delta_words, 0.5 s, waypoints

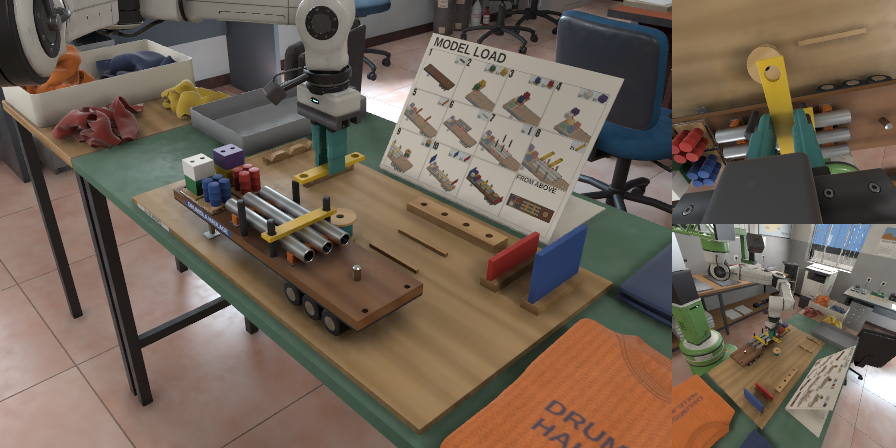R -17 429 909, 0 100 0, 65 0 -76, 21. Base. Camera 606, -1 51 86, 100 2 0

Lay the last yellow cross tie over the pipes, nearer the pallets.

R left 91 down 12 near 12 tipaway 0 close 21 B500500500
